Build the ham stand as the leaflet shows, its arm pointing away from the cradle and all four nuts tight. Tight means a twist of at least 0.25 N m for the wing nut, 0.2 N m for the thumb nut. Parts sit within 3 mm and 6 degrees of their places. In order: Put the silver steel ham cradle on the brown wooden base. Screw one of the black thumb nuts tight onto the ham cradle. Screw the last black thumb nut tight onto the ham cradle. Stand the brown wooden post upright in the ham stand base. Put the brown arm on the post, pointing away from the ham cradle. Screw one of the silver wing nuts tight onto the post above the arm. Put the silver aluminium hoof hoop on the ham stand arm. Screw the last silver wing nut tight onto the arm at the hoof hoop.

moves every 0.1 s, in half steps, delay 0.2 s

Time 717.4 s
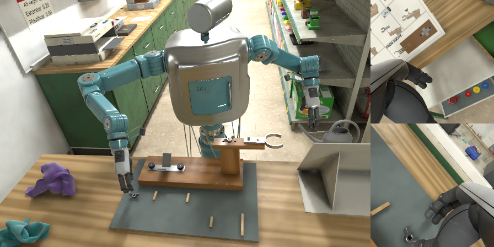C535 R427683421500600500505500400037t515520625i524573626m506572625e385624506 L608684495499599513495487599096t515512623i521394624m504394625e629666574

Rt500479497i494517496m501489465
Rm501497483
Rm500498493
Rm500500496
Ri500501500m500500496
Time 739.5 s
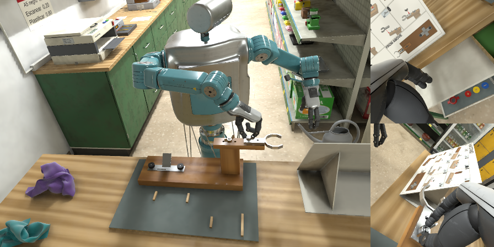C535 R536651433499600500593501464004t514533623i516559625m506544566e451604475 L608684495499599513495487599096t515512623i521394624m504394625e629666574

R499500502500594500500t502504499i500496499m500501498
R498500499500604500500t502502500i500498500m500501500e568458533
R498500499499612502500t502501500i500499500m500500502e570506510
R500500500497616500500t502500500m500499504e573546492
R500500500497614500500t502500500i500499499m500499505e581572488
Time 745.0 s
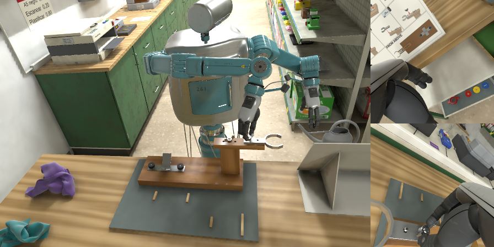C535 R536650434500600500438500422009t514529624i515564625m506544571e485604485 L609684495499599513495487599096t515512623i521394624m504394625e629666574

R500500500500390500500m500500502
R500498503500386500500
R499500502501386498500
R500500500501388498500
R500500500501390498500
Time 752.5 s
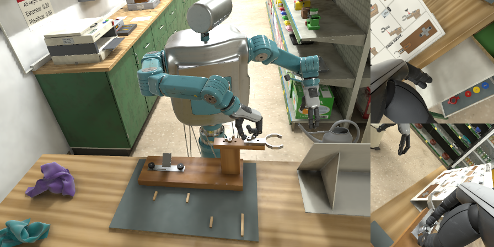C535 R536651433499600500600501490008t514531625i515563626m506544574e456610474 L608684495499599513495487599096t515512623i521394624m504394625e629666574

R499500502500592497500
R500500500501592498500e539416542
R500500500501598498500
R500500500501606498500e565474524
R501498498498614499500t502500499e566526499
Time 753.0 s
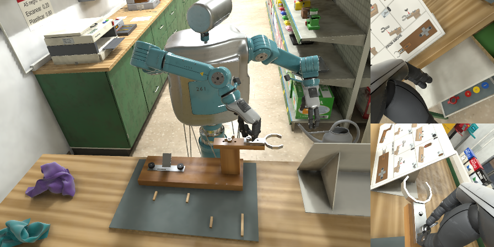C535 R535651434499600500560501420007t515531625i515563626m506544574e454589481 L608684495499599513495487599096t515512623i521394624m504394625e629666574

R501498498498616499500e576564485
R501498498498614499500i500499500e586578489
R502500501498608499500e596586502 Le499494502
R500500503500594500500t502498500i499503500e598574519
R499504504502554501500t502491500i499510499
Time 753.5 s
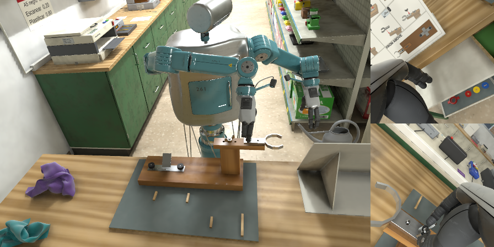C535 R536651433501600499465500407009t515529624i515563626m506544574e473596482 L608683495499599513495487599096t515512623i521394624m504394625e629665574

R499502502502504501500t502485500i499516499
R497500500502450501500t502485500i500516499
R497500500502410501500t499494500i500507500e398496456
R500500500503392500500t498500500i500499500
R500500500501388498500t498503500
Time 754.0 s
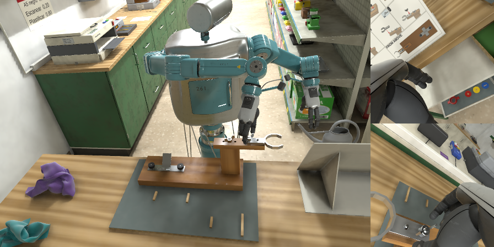C535 R536651433500600500457499410031t517515624i515579625m506544574e480604482 L608684495499599513495487599096t515512623i521394624m504394625e629665575

R499500502501386498500
R499500502501386498500
R500500500501388498500
R501500498501392498500
R500500497501398498500
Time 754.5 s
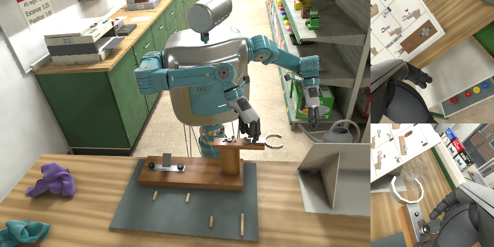C535 R535651434500600500555500416028t515517624i515577625m506544574e453609474 L608684495499599513495487599096t515512623i521394624m504394625e629666574

R500502497501400498500
R501502498500404500500
R502502501500412500500e562506504
R500500500500420500500e579480512
R499500502490416497500e576468519
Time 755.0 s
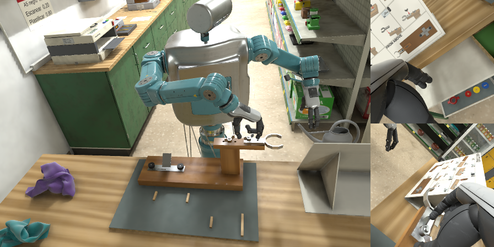C535 R535651433500600500600500492028t515517624i515577625m506544574e453619472 L608684495499599513495487599096t515512623i521394624m504394625e629666574

R498498506473408490500t500499500
R494500505461404478500t500505500i501495500e520492507
R489502504458404466500t500511500i501489500e495502496
R490502500469428472500t500511500i501489500e490506500
R497502500485466486500t500507500
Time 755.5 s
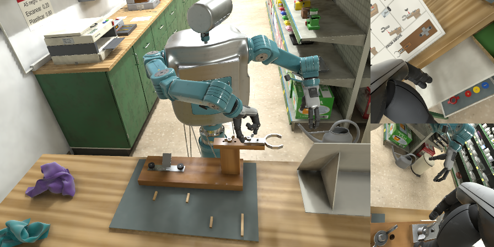C535 R535651434516597484574499567025t515519624i515575625m506544574e468615475 L608684495499599513495487599096t515512623i521394624m504394625e629665574

Rt500502500i500498500
R500500500t501507498i501493498m500500497
R497500500500500500500t501512497i501489497
Rm500500497
R500500500502502501500t501505499i500496499m500500497
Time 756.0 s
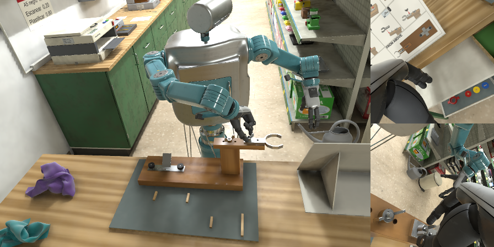C535 R535651434530593480556500583008t515530624i516563624m506544572e467616475 L608684495499599513495487599096t515512623i521394624m504394625e629666574

R504502498512532514500t501501500i500498500m500500497
R507502498527570530500t501502500i500497500m500500497
R508502496539592532500t502504499i501495499m500500497
R508502493540600523500t502506498m500500497e478488496
R502502491528596513500t502508498i501494498m500500497e442486491
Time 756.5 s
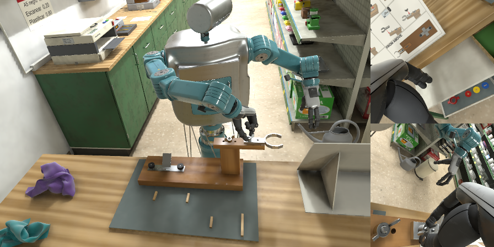C535 R535651434511598486580499561005t514532623i516560624m506544568e468615475 L608684495499599513495487599096t515512623i521394624m504394625e629666574

R500502497512588504500t502509498i500493498m500500497e416478489
R500500500501582498500t502508498e417458498
R499500502500586497500t502509498i501491498m500501498
R500502500500590497500e466424519 Le500500500
R500502500500592497500t502508498i501492498
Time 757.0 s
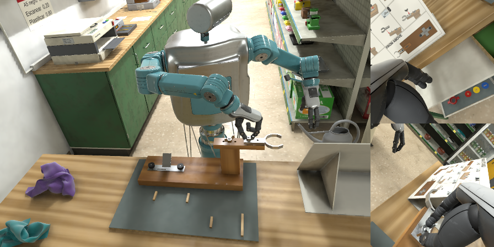C535 R536651433499600500599501483003t514534623i516560624m507544564e454609474 L608684495499599513495487599096t515512623i521394624m504394625e629665574

R499502502500592500500t503506499i501495499
R499502502500594500500t502504499i500497499e553420542
R500502500500602500500t502502500i500498500m500500501e564450535
R500502500500610500500t502500500i500499500m500499503e566500512
R501502498498614499500i500499500m500499504e570542493
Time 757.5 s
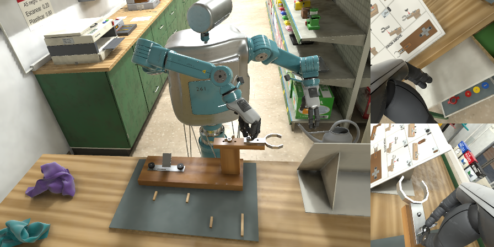C535 R536651434500600500553501415004t514533624i516560625m507545563e455588482 L608684495499599513495487599096t515512623i521394624m504394625e629665574

R501502498497616500500t502499500i500500499m500499504e580570490
R500500500499612502500i500501500m500500504e594586495
R500502503500606500500t502501500i499500500m500500502e604588511
R499502504502574501500t501501500i500499500
R498498503502530501500t500501500i500499500m500500498
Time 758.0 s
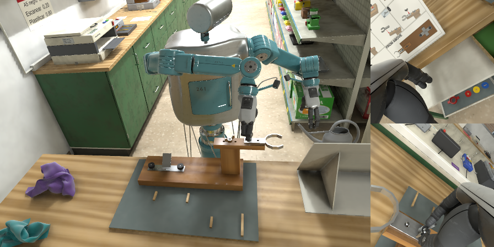C535 R536651433501600500456500410006t513531624i516561625m507544568e475598482 L608684495499599513495487599096t515512623i521394624m504394625e629665574

R499496502500476503500t500499500i500501500
R498498499499428502500t500498500
R499502502500398500500t500497500i500503500
R499502502503388500500t500495500i500505500m500500501e384520458
R499500502503386500500t501490500i500510500m500499503
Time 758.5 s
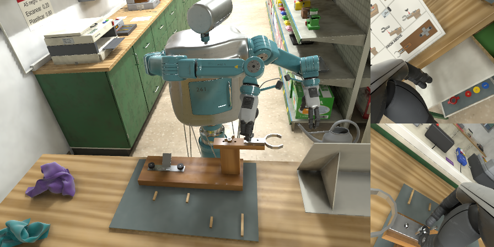C535 R536651433500600499466499406007t513530624i516562625m507544567e477604481 L608684495499599513495487599096t515512623i521394624m504394625e629666574

R500500500501386498500t501489500i499512500m500500505
R500500500501386498500t501491500m499500505
R500500500501390498500t501495500m499500504e450536490
R500500497501396498500m500500503e474528495
R500500497501398498500m500500502
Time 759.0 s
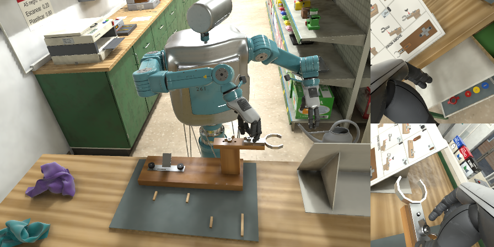C535 R535651434499600500563501422025t514519624i515575625m506544572e452611473 L608684495499599513495487599096t515512623i521394624m504394625e629665574

R500500497501402498500
R500502500501408498500
R500500500500416500500
R502500501496418499500e582482517
R499502504480412493500e565470514
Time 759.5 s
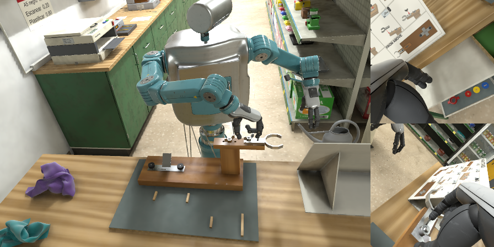C535 R535651433500600501600500499027t515517624i515576625m506543574e455619473 L608684495499599513495487599096t515512623i521394624m504394625e629665574

R495498504465406484500t500503500i500497500
R490500503458404473500t500509500i500492500e506494502
R490504503462412467500t500512500i500489500e494500498
R494502501477446478500t500511500i500489500
R499502502t501502500i501497500
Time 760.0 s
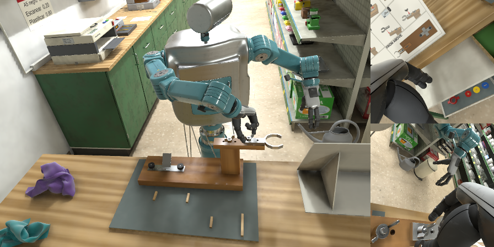C535 R535651434521596482569499573020t515522624i515571625m506543574e467615475 L608684495499599513495487599096t515512623i521394624m504394625e629665574

Rt501506499i501493499m500500498
R500500500500500500500t500499500i500499500m500501500
Rt500504499i500495499m500500499
Rt501506498i501493498m500500497
R501502498505514506500t501505499i501495499
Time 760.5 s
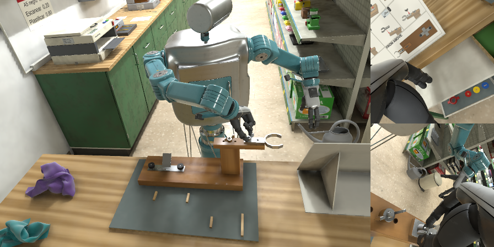C535 R535651434530593480556500583008t515529624i516563625m506544573e466616475 L608684495499599513495487599096t515512623i521394624m504394625e629665574

R504502498520550523500t501502500i500498500m500500497
R507502498533580532500t501503500i500498500m500500497
R506502495540592530500t501505499i500496499m500500497
R504502491536592519500i501495499m500500497e475488496
R502502494521586508500t502507498i501494498m500500497e433484490
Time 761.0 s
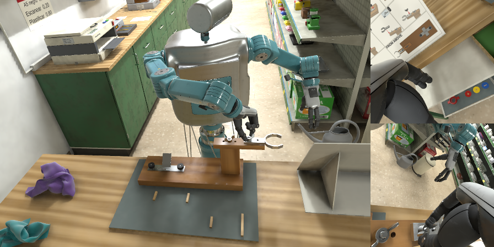C535 R535651434508599488584500554006t514531624i516560625m506544569e467614475 L608684495499599513495487599096t515512623i521394624m504394625e629665574

R498502499507578500500t502506499m500500497
R497502500501578498500m500500497e421460498
R497502500498584499500i500495499
R499502502498590499500t502504499m500501498e470416523 Le502498501
R499502502500592497500t502503499i500496499m500501499
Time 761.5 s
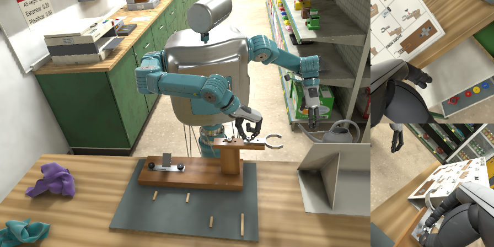C535 R536651433499600500598501482004t514533623i516560624m506544564e454608474 L608684495499599513495487599096t515512623i521394624m504394625e629665574

R499502502501594498500t502502500i500497500m500500501
R499502502500596500500t501501500i500499500m500500503
R497502500500602500500t501500501m500499504e571448538
R498502499499606502500t502499500i500500499m500500504e571492518
R500502497499610502500m500500504e573532500
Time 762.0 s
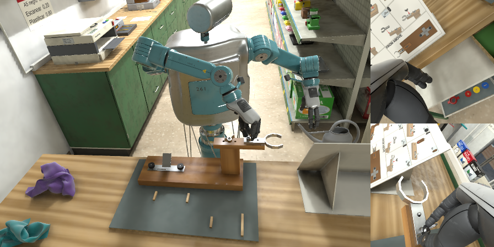C535 R536651434500600501551501414005t514532624i516561625m506544565e456587482 L608684495499599513495487599096t515512623i521394624m504394625e629665574

R500500500497612500500m500500504e577560490
R500500500497612500500t502501500i500499500e588576496
R499500502499590502500t502501500e577576500
R499498504t502496501i500505501m500500502
R499498502502488501500t501489501i499512501m500500502e484518485
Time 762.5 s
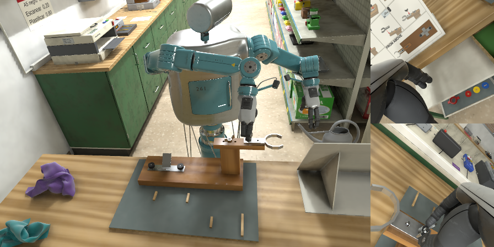C535 R536651433501600500457500409006t514531624i516561625m507544571e476595483 L608684495499599513495487599096t515512623i521394624m504394625e629665575

R497498500500436500500t501487500i499514500m500500502e427526460
R498500499500404500500t500490500i499511500m500500502
R498498499498392499500
R500500500500390500500i500502500
R500500500500390500500
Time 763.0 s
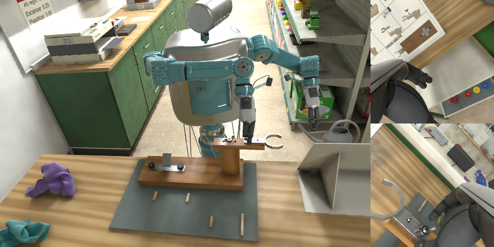C535 R535651433500600500495500400026t515519624i515575625m507544573e468604478 L608684495499599513495487599096t515512623i521394624m504394625e629665575

R500500500501392498500
R500500500501396498500
R500502500503400500500e484532495
R501502498502402501500
R501500498500402500500
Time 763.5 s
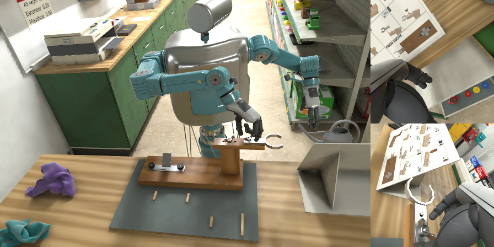C535 R535651434499600500580500440028t515517625i515576625m507544574e449612473 L608684495499599513495487599096t515512623i521394624m504394625e629665575

R500500500501410498500
R500502500501422498500e570502507
R500502500497428500500e584478515
R498498503482420494500e565474516
R495498506466412485500t500503500i500497500
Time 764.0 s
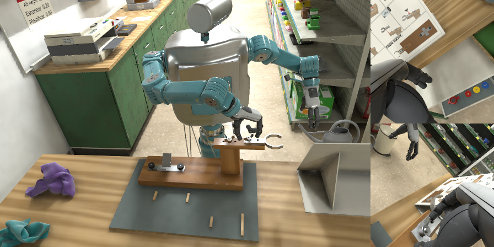C535 R535651434500600501599500516028t515517625i515576625m507544574e460618473 L608684495499599513495487599096t515512623i521394624m504394625e629665574

R492502504459408474500t500509500i500492500e503498502
R490504503461412468500t500513500i500488500e492504497
R493502500475442476500t500502500i500498500e494506498
R497502500490476490500t501504499i501496499m500500499
Rt501510497i501491497m500500497
